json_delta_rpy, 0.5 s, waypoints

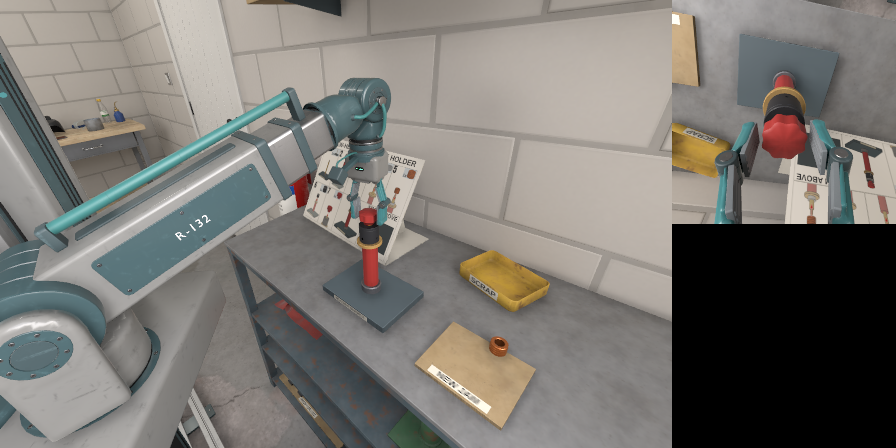R 468 290 1026, 0 0 -100, -79 61 0, 50. Base. Camera 404 -276 1336, -1 87 -50, 100 -4 -9

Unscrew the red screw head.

{"arm": {"position": {"x": 0.0, "y": 0.0, "z": -0.1}, "rotation": {"roll": 0.0, "pitch": -0.1, "yaw": -1.3}, "grip": 0.11}, "base": {"forward": -0.1, "left": 0.1, "turn_left": 0.0}}
